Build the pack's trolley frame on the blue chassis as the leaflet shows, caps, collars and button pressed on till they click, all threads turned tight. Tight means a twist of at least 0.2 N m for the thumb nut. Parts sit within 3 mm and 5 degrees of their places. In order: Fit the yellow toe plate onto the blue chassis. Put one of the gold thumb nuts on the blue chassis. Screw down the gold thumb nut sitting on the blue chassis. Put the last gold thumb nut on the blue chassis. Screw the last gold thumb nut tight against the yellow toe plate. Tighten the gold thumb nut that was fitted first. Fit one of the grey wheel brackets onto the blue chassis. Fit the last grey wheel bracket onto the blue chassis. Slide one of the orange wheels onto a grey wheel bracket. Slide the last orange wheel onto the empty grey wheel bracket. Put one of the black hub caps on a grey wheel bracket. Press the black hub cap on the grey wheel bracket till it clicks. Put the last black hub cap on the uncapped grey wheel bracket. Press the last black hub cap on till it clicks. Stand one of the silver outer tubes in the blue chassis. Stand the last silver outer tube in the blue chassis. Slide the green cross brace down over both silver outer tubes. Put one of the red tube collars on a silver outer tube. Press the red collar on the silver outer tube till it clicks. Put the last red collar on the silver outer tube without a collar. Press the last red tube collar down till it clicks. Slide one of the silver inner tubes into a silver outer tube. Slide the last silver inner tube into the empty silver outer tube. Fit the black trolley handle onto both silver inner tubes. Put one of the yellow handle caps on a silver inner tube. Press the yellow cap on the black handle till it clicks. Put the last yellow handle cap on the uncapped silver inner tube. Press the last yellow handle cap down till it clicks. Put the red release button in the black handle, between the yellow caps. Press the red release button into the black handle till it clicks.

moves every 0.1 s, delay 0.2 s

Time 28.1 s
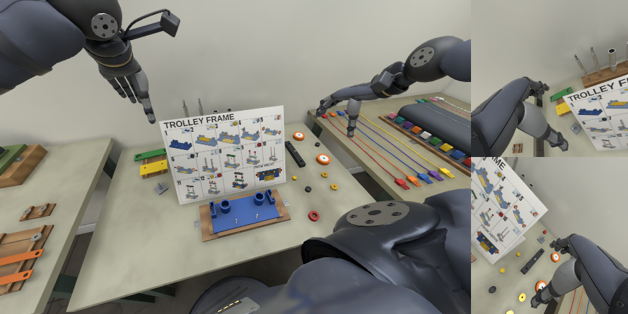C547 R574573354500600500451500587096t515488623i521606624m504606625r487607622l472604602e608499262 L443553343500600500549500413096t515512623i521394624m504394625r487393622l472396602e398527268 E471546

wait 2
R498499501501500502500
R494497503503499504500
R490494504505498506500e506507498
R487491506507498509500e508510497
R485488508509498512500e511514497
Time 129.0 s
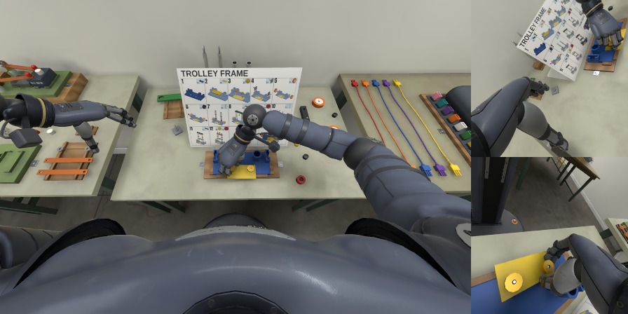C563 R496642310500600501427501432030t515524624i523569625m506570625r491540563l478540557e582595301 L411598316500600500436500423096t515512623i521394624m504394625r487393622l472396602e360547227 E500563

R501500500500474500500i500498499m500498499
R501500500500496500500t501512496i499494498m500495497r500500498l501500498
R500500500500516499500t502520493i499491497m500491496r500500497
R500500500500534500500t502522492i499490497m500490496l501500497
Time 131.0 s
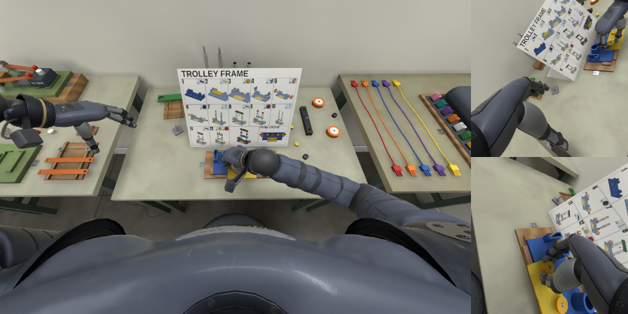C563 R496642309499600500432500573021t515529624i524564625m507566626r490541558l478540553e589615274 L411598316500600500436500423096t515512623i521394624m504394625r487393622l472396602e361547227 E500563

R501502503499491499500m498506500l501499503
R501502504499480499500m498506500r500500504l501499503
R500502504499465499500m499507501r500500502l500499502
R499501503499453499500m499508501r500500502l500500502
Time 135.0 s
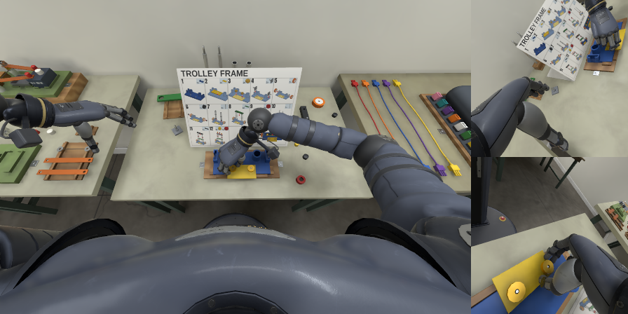C563 R496643310501600501420501440032t515524624i524570626m506570626r490540565l478541557e587592300 L411598316500600500436500423096t515512623i521394624m504394625r487393622l472396602e360547227 E500563

R500499500500460500500i500498499m500499499
R500500500500474500500t500508498i499496499m500497498r500500499l500500499
R500500500500495499500t501516496i499492498m500493497r500500497l500500498
R500500500500515499500t502524492i498488496m499489496l501500497
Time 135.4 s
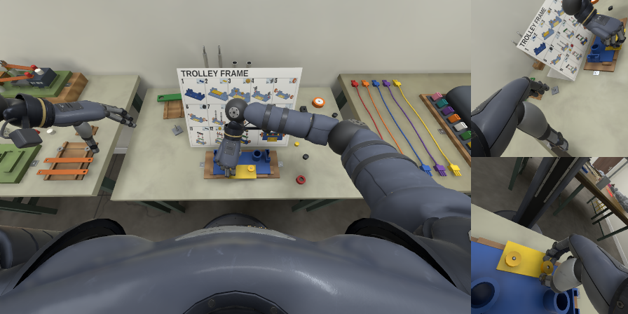C563 R496642310500600500474500404023t515527625i524565626m506565626r490540566l479539559e571589309 L411598316500600500436500423096t515512623i521394624m504394625r487393622l472396602e361547227 E500563

R501500500500534500500t502524491i498488496m499489496r500500497
R501500500500547500500i498487496m499488496r500500497l501501497
R501500500500552500500t503522492i499488496m500489496r500500497
R500500500500553500500t503521493r500500497l500500498e541506477
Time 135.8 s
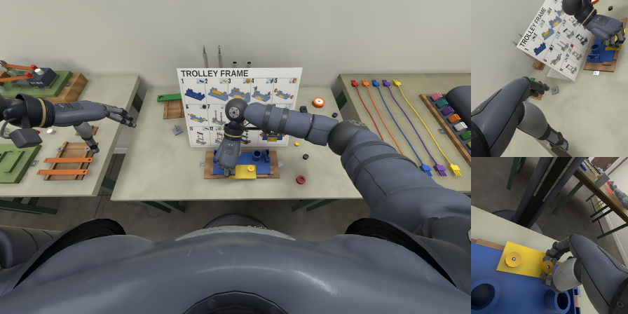C563 R496642310501600500463501407018t515530624i523563625m506564625r490540563l479539557e574590307 L411598316500600500436500423096t515512623i521394624m504394625r487393622l472396602e361547227 E500563

R500500500501553500500t503519494i498489497m500489496r500500497l500500498
R500500500501552500500t502517494i498491497m499490496l500500498
R500500500500551501500t502515496i498492498m499492497r500501498l500501498
R500500500500551501500t502513497i499493498r500501498e512521471
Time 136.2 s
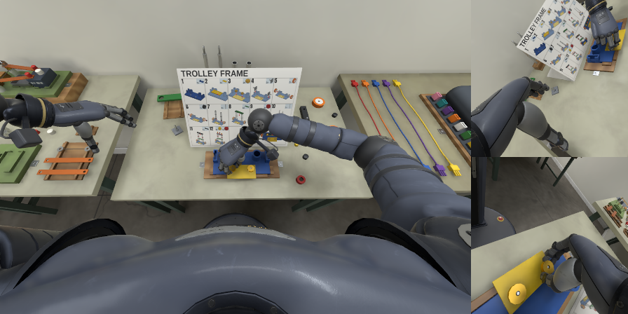C563 R496643310501600500408501460018t515530624i524563625m507564625r490540560l479539554e591593297 L411598316500600500436500423096t515512623i521394624m504394625r487393622l472396602e360547227 E500563

R500500501500551500500m500493498l500501499
R500500501500551500500t502511497i499495498m500494498r500501499
R500500501501542500500t501504499i499498500m500498500r500500501
R501500501501529499500t500500499i500501500m500501500l500499501
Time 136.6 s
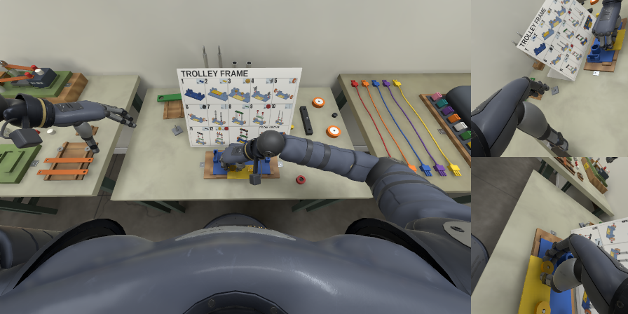C563 R496642310500600499406501535019t515529624i524563625m506564625r490540557l479540552e596602285 L411598316500600500436500423096t515512623i521394624m504394625r487393622l472396602e360547227 E500563

R501500502500508499500t500498500i500502500m499502500
R501501503500487499500t500497500i500504500m499503499
R501501502500467499500t500495500i500505500m499505499
R500501502499454499500i500505500m500506500r500500502l501500502
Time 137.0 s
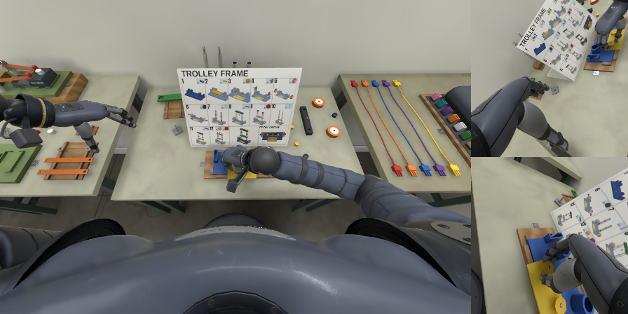C563 R496642310500600500428500569021t515529624i524564625m507565626r491540558l478540552e592610279 L411598316500600500436500423096t515512623i521394624m504394625r487393622l472396602e361547227 E500563

R500500502499449500500i500503500r500500504
R500500501499449501500m500501500l500499505
R500499501500449501500e487479528
R500499501500448501500r500500502l500500504
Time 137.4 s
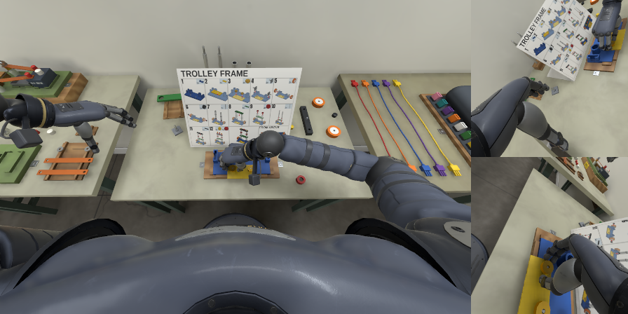C563 R496643309501600500401501517031t515524624i524570625m506570625r491540560l479540554e597598289 L411598316500600500436500423096t515512623i521394624m504394625r487393622l472396602e360547227 E500563

R500499501499447500500r500500502l501500502
R499499501499447500500t500502500i500497500m500498500r500500504l501500502
R499499500499447500500t500504500i500495500m500496500
R500499500500448500500i500495500
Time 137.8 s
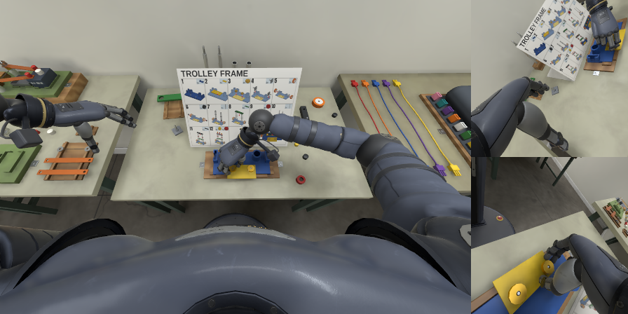C563 R496643310501600501418501443031t515524624i524570625m506570625r491540563l479539559e588591300 L411598316500600500436500423096t515512623i521394624m504394625r487393622l472396602e360547227 E500563

R500499500500457500500t500503500i500495500m500496500
R500499500500469500500t500503500i500497500m500496500
R500500500500483500500t500503500i500499499
Rt500504499i499497499m500499499r499500499l500500499
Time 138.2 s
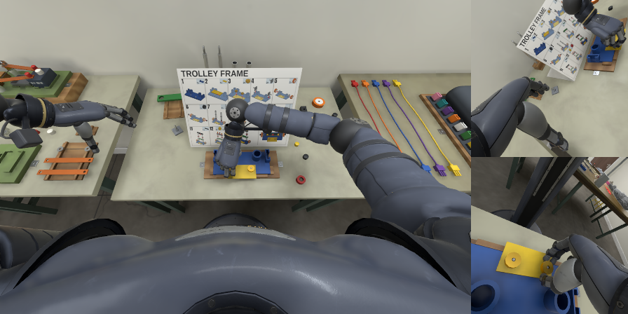C563 R496642310500600500477500403023t515527624i524565626m506566625r491540566l479539560e571588309 L411598316500600500436500423096t515512623i521394624m504394625r487393622l472396602e361547227 E500563

Rt501512497i499493498m500495498r499500497l500500498
Rt502520494i498489497m500491496l501500497
Rt502520493i498489496r500500497
R500500500500508500500t502521493i498488497m500489496r500500497l501501497
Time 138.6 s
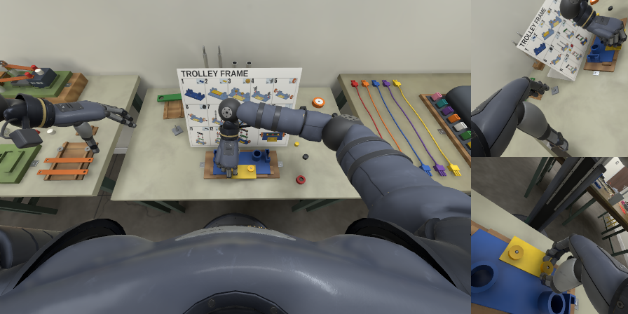C563 R496642310500600500492500400020t515529624i524563625m506564625r490540565l479539559e568587310 L411598316500600500436500423096t515512623i521394624m504394625r487393622l472396602e360547227 E500563

R500500500500518500500t501521493
R501499500500532500500i498488496r500500497l500500498e527504491
R501500500500545500500t501519494i498489497m500491497r500500497l500500498
R501500500500551500500t502516495i498491497m500492497l500500498
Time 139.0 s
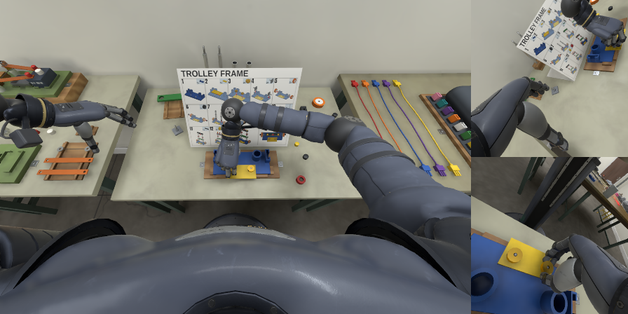C563 R496642310500600500480500402018t515530624i524562625m506563625r490540562l479540556e571588309 L411598316500600500436500423096t515512623i521394624m504394625r487393622l472396602e361547227 E500563

R500500501500552500500t503514496i499493498m500493497r500501497l500501498
R500500501500552500500t503511497i499494498m500494498l500501498
R501500501500551500500t503509498i499494498m500495498
R501500500500550500500t502508498i499494498r500501499l500501499e523515473
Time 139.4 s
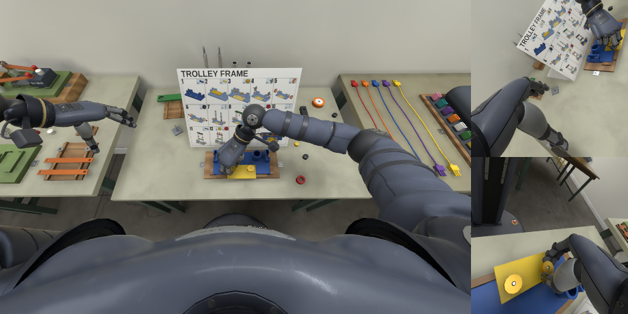C563 R496643310501600500420501440018t514530624i524562626m506564625r490540559l479540553e587591301 L411598316500600500436500423096t515512623i521394624m504394625r487393622l472396602e360547227 E500563

R501500500501550500500r500501499l500501499e512526467
R500500500501551500500i498495498
R500501500500552500500
R500500501500545500500t501504499i499497499m500498499
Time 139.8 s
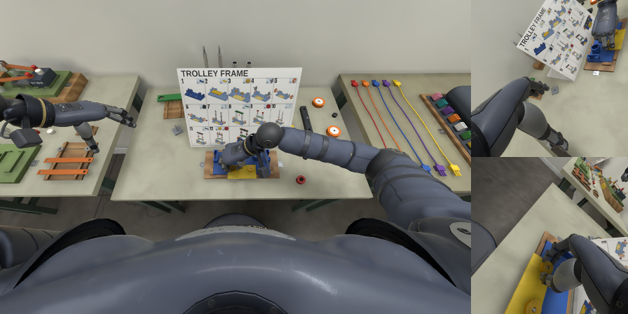C563 R496642310501600500401501511019t515529624i525562625m506564625r490541557l478541552e597598289 L411598316500600500436500423096t515512623i521394624m504394625r487393622l472396602e360547227 E500563

R500500501500533500500t500499500i501500500m500501500
R501500501501514499500t500498500i501501500m500502500
R502501502500494499500t501497500i501503500m499503500
R502502503500473499500t501496500i500505500m499503499
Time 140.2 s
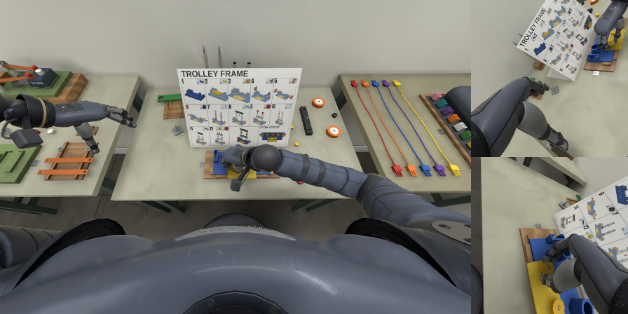C563 R496642309499600499424500565020t514529624i524562625m507565625r490542556l478542551e592610278 L411598316500600500436500423096t515512623i521394624m504394625r487393622l472396602e360547227 E500563

R501501502500457499500i500507500m499505499r500499502l500499501
R500501501499450499500t500498500i499505500m500503500r500499504l500499503
R500500501499448500500e500469533
R500499501499447501500r500499506l501499506
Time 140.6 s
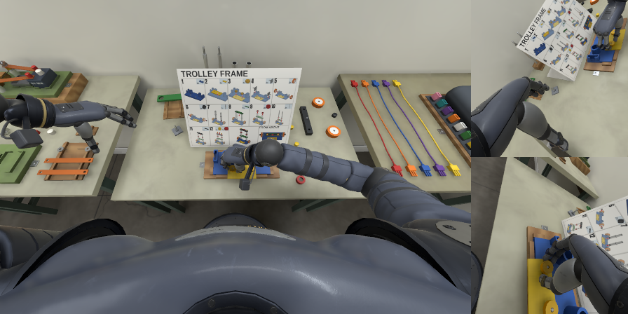C563 R496643309501600501408500540028t515525624i525567625m506569625r490541557l478541551e596604283 L411598316500600500436500423096t515512623i521394624m504394625r487393622l472396602e360547227 E500563

R500499501499446501500l501500503
R499499501499446501500r500500504l500500503
R499499500499447500500m500499500r500500503l500499503
R499499500500447500500t500504500i500496500m500495500
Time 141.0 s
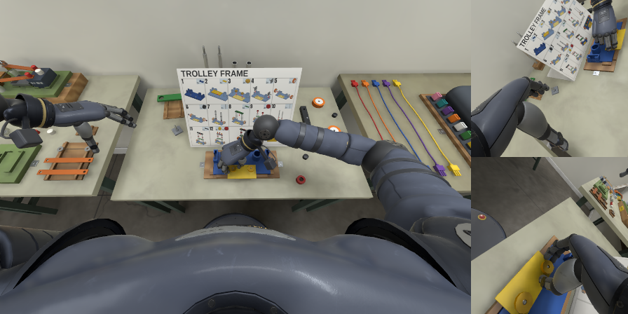C563 R496643310501600501407501464031t515524624i524570625m507570625r490540563l479540557e592593297 L411598316500600500436500423096t515512623i521394624m504394625r487393622l472396602e360547227 E500563

R500499500500447500500
R500499500499455500500t500504500i500496500m500495500
R500499500499467500500t500504500i500496500m500496500
R500500500500487500500t500502500i499499500m500499500
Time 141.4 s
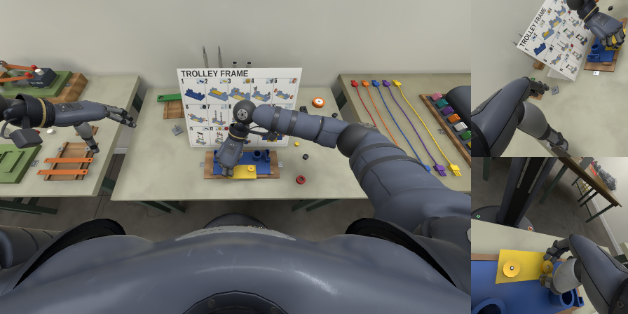C563 R496643310500600501452501413027t515526624i524568625m507568625r490540566l478539560e576589307 L411598316500600500436500423096t515512623i521394624m504394625r487393622l472396602e361547227 E500563

R500500500500508499500t501510497i499496499m500496498r500501498l501501498
R501500500500527499500t501517495i499493498m499493497r500500497
R501500500500543500500l501500497
R501500499500551500500t502518495i499490497m499491497r500500497l500500497e543508480
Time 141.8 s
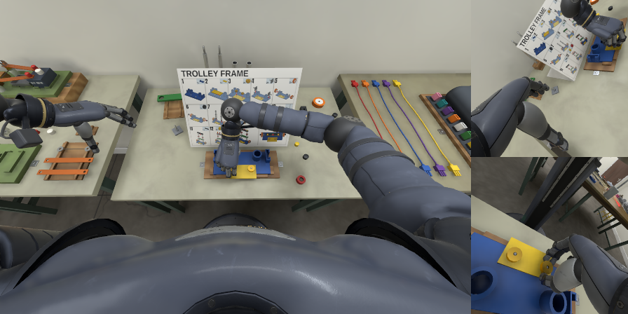C563 R496642310500600500485500401022t515528624i524565625m507564625r490540566l478539560e570588309 L411598316500600500436500423096t515512623i521394624m504394625r487393622l472396602e361547227 E500563

R500500499501553500500t503519494i498489497m500490496r500500497
R500499500501553500500t504522492i498488496m500489495r500500497l500500498
R500499500500553501500r500500497l501501498
R500500500500552501500t504520493i498489497m500490496l501501498
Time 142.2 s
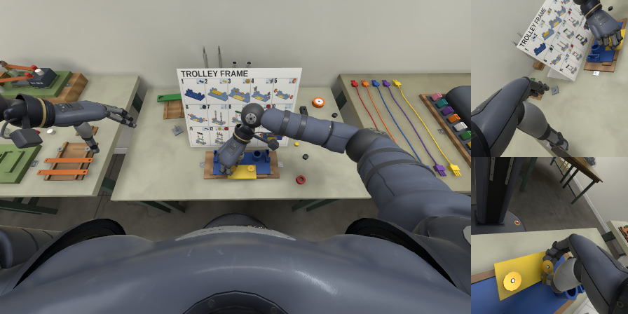C563 R496643310501600500423501436018t514531624i524564625m506563625r490540562l479540556e586591301 L411598316500600500436500423096t515512623i521394624m504394625r487393622l472396602e360547227 E500563

R500499499500551501500i498490497m500491497r500501497l500501498
R500499499501551500500
R499500499501551500500t503518494m499492497l500500498
R499500500500546500500t502509498i499495499m500496499l500500499
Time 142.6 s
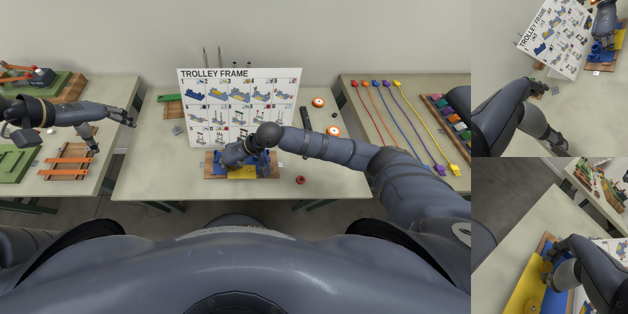C563 R496643310501600500400501509018t515531624i524564625m507563625r491540559l479541553e597596291 L411598316500600500436500423096t515512623i521394624m504394625r487393622l472396602e360547227 E500563

R499499500500535500500t499500500i501500500m501500500r500500501l500500501
Rt500499500i500501500m500502500
R500501501500495500500t501498500i500503500m499503499
R501501501500475500500t502497500i499504500m499504499
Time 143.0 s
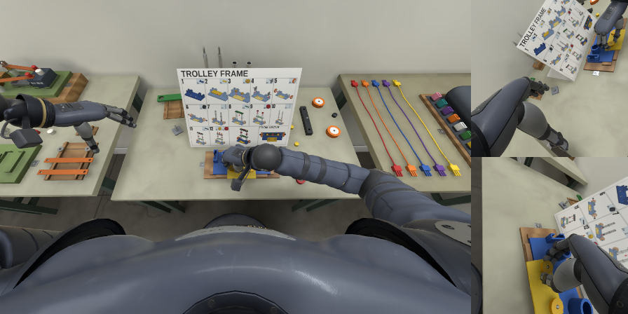C563 R496642310500600500426500568020t514529624i524564625m507563625r491541558l479541552e593608281 L411598316500600500436500423096t515512623i521394624m504394625r487393622l472396602e360547227 E500563

R500501501500459499500t501497500i500504500
R499501501499450499500m500504500
R500499501499449500500i500501500r500499501e501469531
R500498501499449501500t500499500r500500503l501499503
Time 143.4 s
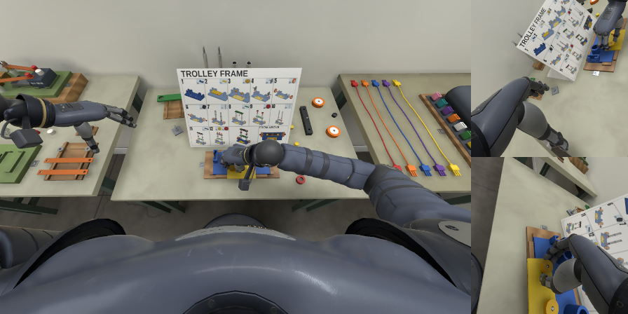C563 R496643310500600501409500542027t515526624i523569625m507567625r491541559l479541553e596602285 L411598316500600500436500423096t515512623i521394624m504394625r487393622l472396602e360547227 E500563

R500499500499448501500r500500504l501498503
R500499500499447500500t500499500r500499503l500498503
R499499500499447500500r499500502l500499502
R499499500499447501500t501504500i500495500m500496500r499500504l500500503
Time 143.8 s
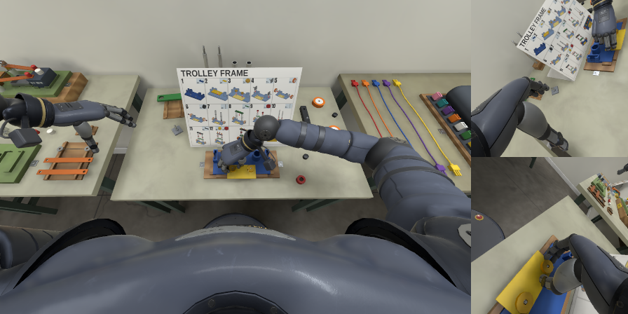C563 R496642310501600501405501468029t514525624i523570625m507569625r491540561l479540556e593591298 L411597316500600500436500423096t515512623i521394624m504394625r487393622l472396602e360547227 E500563

R499499500500447501500
R500499499500453500500i500495500
R500500500500465499500t500501500i500499499m500501500
R500500500500482500500t500505499i500497499m500498499r500500499
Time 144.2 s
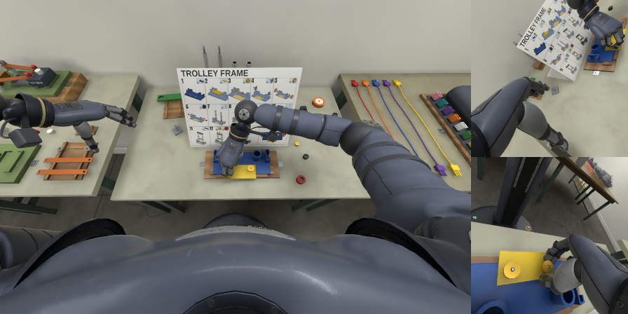C563 R496642310499600500457500410024t515527624i523566626m507567625r490540565l479539559e577587308 L411597316500600500436500423096t515512623i521394624m504394625r487393622l472396602e361547227 E500563

R500500500500503500500t501514496i499493498m499494498r500500497l500500498
R500500500500524500500l501500497
R500500500500540500500t501510497i499495499m500496499r500500497e534505487
R500500500500549500500t501511496i499494498m500495498r500500497l501501497
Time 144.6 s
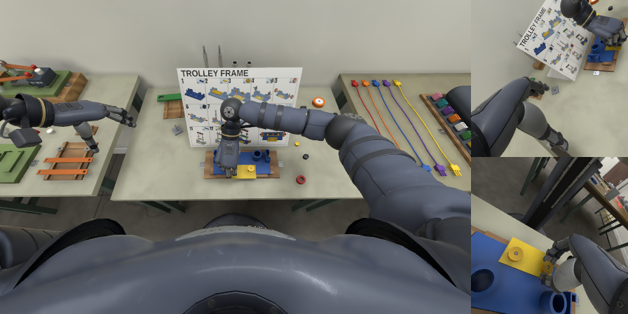C563 R496642310500600500484500401020t515530624i524564625m506565624r490540565l479539559e570586310 L411597316500600500436500423096t515512623i521394624m504394625r487393622l472396602e361547227 E500563

R500500500500552500500t501514496i499493498m500494498r500500497
R500500500500552500500r500500497l500500498
R500500501500551500500t501515496i499492498m500493498r500501497l500500498
R500500500500550500500m500492498l500500498e526514473
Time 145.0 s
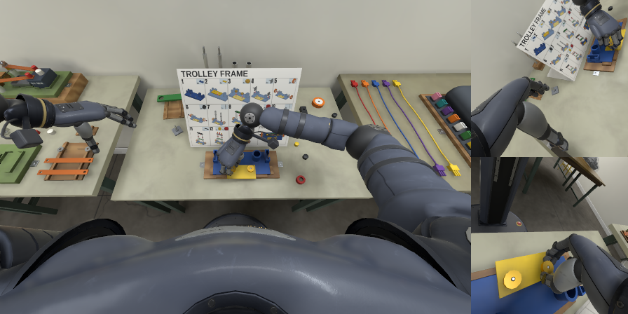C563 R496643310501600500425501433019t515530623i523563625m506565624r490540561l479540555e585590303 L411598316500600500436500423096t515512623i521394624m504394625r487393622l472396602e360547227 E500563

R500500500500550500500t501516495i499491497m500491497r500501497l500501498e517525468
R500500501500551500500t502520493i498489496m499490496r500501498
R500500501501552500500t503522492i498489496m499489495l500501499
R500500501501549500500t502515495i499493498m499493497
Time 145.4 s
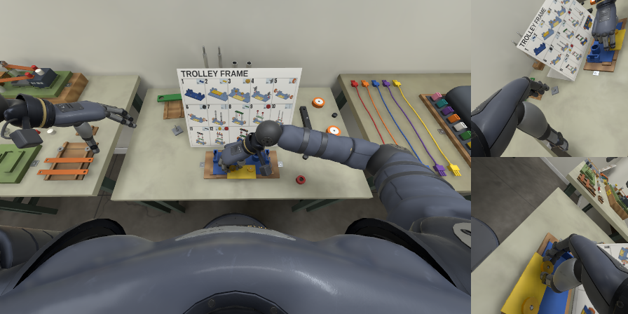C563 R496642309501600500400501503018t515531624i524563625m507565625r490541558l479540553e597596291 L411598316500600500436500423096t515512623i521394624m504394625r487393622l472396602e360547227 E500563

R500500502500539500500t500503499i500499500m500499500
R500500502500526499500t500499500i500501500m501501500r500499501l500499501
R501500503501513499500t501498500i500503500m500503500
R502501503t501497500i500504500m499504500
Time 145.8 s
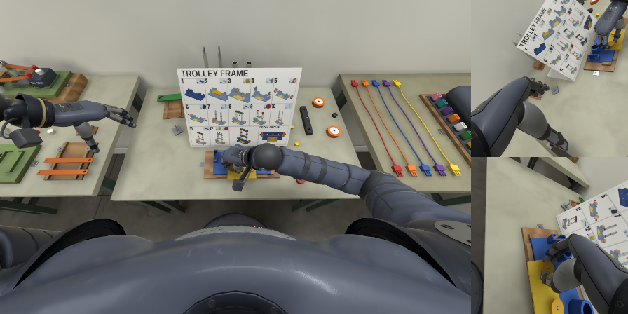C563 R496642309500600499421500561018t515531624i524562625m506564624r490541557l478541552e593609280 L411598316500600500436500423096t515512623i521394624m504394625r487393622l472396602e360547227 E500563

Rt501497500i500504500m499504500
Rm499504500
R501502503499498499500m499504500
R501502503499489499500t500499500m498504500
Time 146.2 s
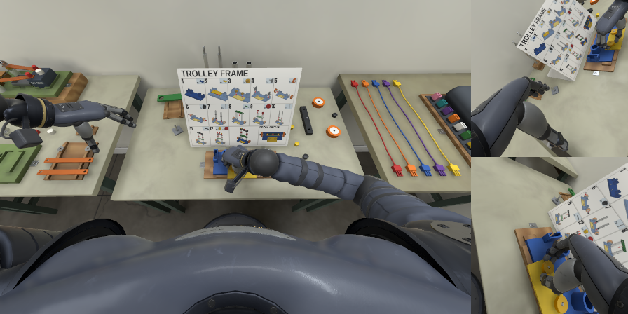C563 R496642309499600501432499573024t515527624i524566625m508567625r490540558l478540553e591611278 L411598316500600500436500423096t515512623i521394624m504394625r487393622l472396602e360547227 E500563

R501502503499477499500m498505500
R500502503499462499500
R500501503499452499500m500505500
R500500502499449500500t500499500i500501500m501500500r500500502l501500502
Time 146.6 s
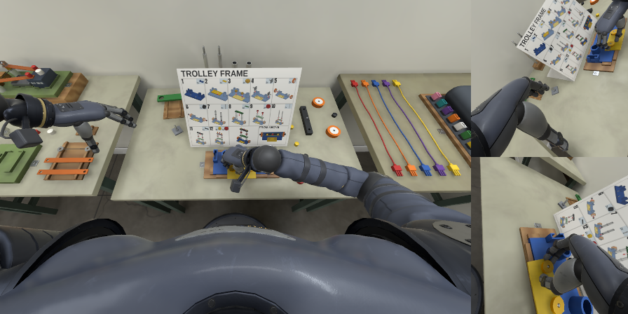C563 R496642309500600500424500565027t515526624i524568625m507567625r490540558l478540553e594608281 L411598316500600500436500423096t515512623i521394624m504394625r487393622l472396602e360547227 E500563

R500499501499449501500m501498500r500500504l501499504
R500499501499448501500t500499501i500502501r500499503e484480528
R500499501500447501500t500499501r500500502l500500504
R499499501499447501500r500500502
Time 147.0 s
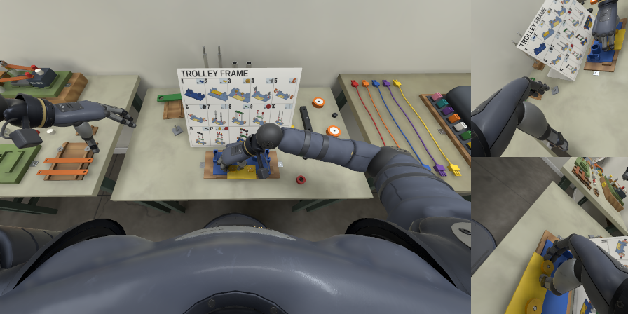C563 R496643309501600500400501493030t515525624i524568625m507571625r490540560l479540554e596594293 L411598316500600500436500423096t515512623i521394624m504394625r487393622l472396602e360547227 E500563

R499499501499447500500t500504500i500495500m499496501r500501504l500500503
R499499500500447500500t500506500i500494500
R500499500500450500500i500494500m500496501
R500499500499461500500t500501500i500498500m500499500
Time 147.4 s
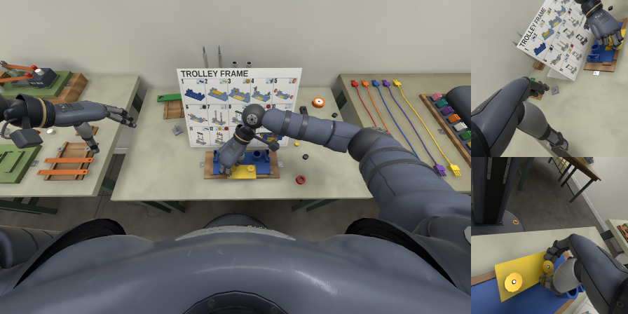C563 R496643310501600500428501431031t515524625i524570626m507570625r490540563l478539558e582590304 L411598316500600500436500423096t515512623i521394624m504394625r487393622l472396602e360547227 E500563

R500500500499476500500t501508497i499496498m500497498r500500499l500500499
R500500500500497500500t501517494i498492497m500493496r500500497l501500497
R500500500500518500500t502522492i498489496m500490496
R500499500500536500500t502522492i498488496r500500497e531504490
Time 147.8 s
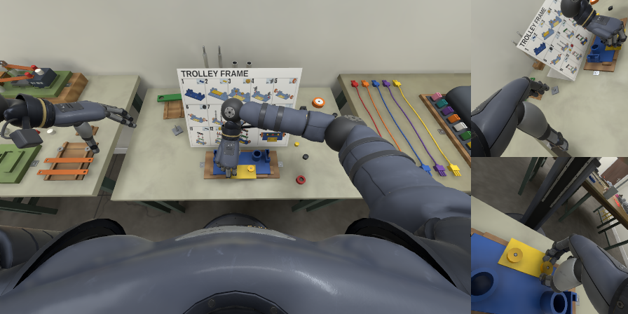C563 R496643310500600500488500401022t515528624i524564626m506566625r490541565l479539560e569587310 L411598316500600500436500423096t515512623i521394624m504394625r487393622l472396602e361547227 E500563

R500499500501547500500t503522492m499490496r500500497l501500497
R500499500500552500500i498488496
R500499500500553500500r499500497
R500499500500551500500r499500497l500500498
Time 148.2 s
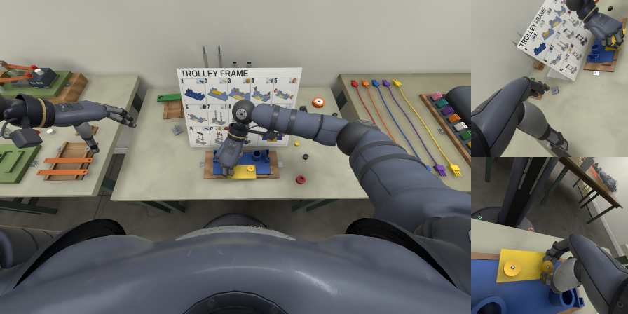C563 R496643310500600501445501417018t515531623i524564625m506564624r491540562l479539556e580589306 L411598316500600500436500423096t515512623i521394624m504394625r487393622l472396602e360547227 E500563

R500499501500550500500l500500498
R500499500500550500500e519520470
R500499500500550500500t502522492i498487496r500501498l500501499e509530466
R500500501500551500500
